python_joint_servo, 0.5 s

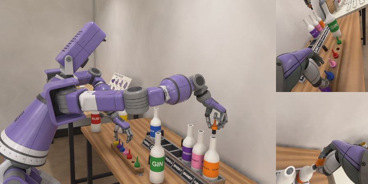R joints 129 52 -90 61 -113 71 -136, 666 -450 311, 0 1 -100, 84 -54 0, 21, tips 16 27 125, 24 64 126, 7 63 125, -10 43 56. L joints -55 142 55 129 32 -45 75, 411 25 100, 0 0 -100, -71 70 -1, 53, tips 15 -12 124, 24 -81 126, 6 -81 125, -10 -40 66. Torso joints 383. Base. Camera -121 -1278 703, 42 88 -22, 90 -43 2
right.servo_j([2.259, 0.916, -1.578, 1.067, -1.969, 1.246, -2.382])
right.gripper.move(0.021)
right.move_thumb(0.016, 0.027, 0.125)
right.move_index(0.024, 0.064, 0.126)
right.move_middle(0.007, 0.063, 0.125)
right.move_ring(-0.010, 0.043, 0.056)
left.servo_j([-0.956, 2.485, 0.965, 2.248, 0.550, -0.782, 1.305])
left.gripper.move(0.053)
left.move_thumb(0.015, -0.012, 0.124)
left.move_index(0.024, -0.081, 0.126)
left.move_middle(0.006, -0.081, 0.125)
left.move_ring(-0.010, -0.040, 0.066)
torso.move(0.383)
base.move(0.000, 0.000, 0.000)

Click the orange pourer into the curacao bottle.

right.servo_j([2.198, 0.930, -1.588, 1.095, -1.989, 1.187, -2.339])
right.gripper.move(0.006)
right.move_thumb(0.019, 0.056, 0.114)
right.move_index(0.021, 0.047, 0.120)
right.move_middle(0.006, 0.051, 0.120)
left.servo_j([-1.106, 2.509, 0.954, 2.151, 0.395, -0.761, 1.342])
left.gripper.move(0.036)
left.move_thumb(0.015, -0.021, 0.124)
left.move_index(0.024, -0.070, 0.126)
left.move_middle(0.006, -0.071, 0.125)
